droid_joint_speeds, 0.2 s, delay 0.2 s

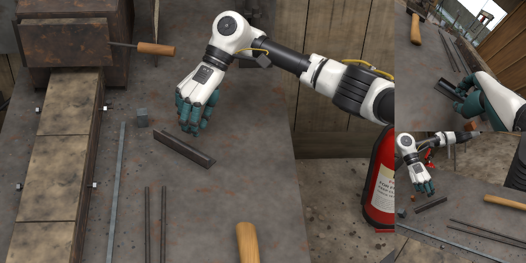R joints 38 60 48 -81 90 95, 492 -513 53, 13 16 -98, 62 76 21, 19, tips 15 30 124, 24 64 125, 6 64 125, -10 41 66, -21 39 59. Torso joints 208. Camera 484 537 1048, 1 -72 -69, -100 1 -2

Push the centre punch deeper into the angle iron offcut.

[0.34, 0.08, 0.06, -0.12, 0.25, 0.25, 0.00, 0.000, -0.085, -0.003, -0.004, 0.089, -0.003, 0.000, 0.097, 0.001, 0.000, 0.000, 0.000, 0.000, 0.000, 0.000, 0.000]
